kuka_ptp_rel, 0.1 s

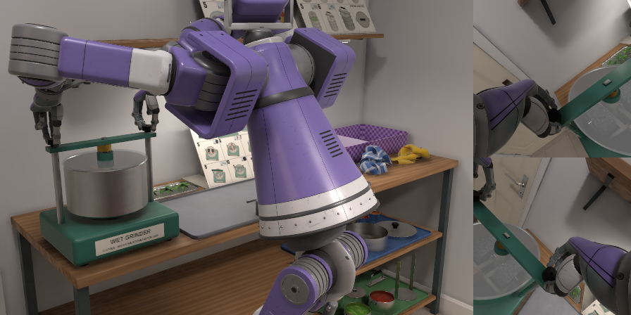R joints 135 27 -114 119 65 -70 99, 468 -23 313, 0 0 -100, 100 2 0, 24, tips 13 26 124, 24 66 125, 6 65 124, -10 43 56. L joints 136 62 -120 109 79 -49 36, 527 241 313, -1 0 -100, -96 28 1, 25, tips 15 -28 124, 24 -68 125, 6 -67 125, -10 -42 56. Torso joints 480. Base. Camera -653 978 610, 60 -76 -26, -78 -62 0

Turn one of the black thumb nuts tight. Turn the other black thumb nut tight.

R: PTP_REL {A1 0.22, A2 -3.12, A3 -0.24, A4 -2.39, A5 3.22, A6 -4.09, A7 6.95}
R: GRIP(9.2)
R: SET_index({index_x 0.0, index_y 1.1, index_z 0.8})
L: PTP_REL {A1 -2.45, A2 -0.19, A3 2.63, A4 -3.62, A5 9.11, A6 -0.64, A7 -15.86}
L: GRIP(10.1)
L: SET_thumb({thumb_x 0.3, thumb_y -1.5, thumb_z -0.2})
L: SET_index({index_x -0.2, index_y 1.0, index_z -0.3})
L: SET_middle({middle_x 0.0, middle_y 1.2, middle_z 0.1})
